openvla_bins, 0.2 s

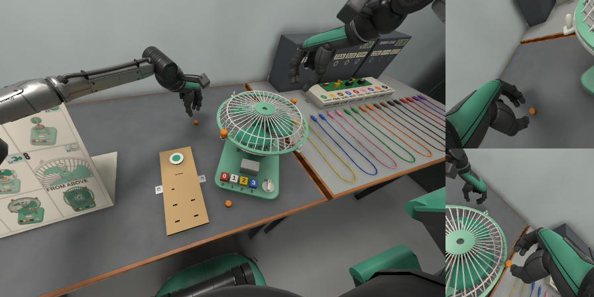R 207 -175 424, -5 63 78, -44 -71 55, 26, tips 15 27 125, 23 68 125, 6 67 126, -10 40 66, -21 39 59. L -107 -140 583, -6 64 77, -33 71 -62, 26, tips 15 -26 124, 24 -67 125, 6 -68 125, -10 -40 66, -21 -39 59. Base. Camera 446, 5 -63 -77

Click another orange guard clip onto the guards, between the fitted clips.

128 128 128 128 128 128 69 128 128 128 128 128 128 128 128 128 128 128 128 128 128 128 127 135 139 128 130 128 70 128 128 128 128 128 128 128 128 128 128 128 128 128 128 128 128 128 128
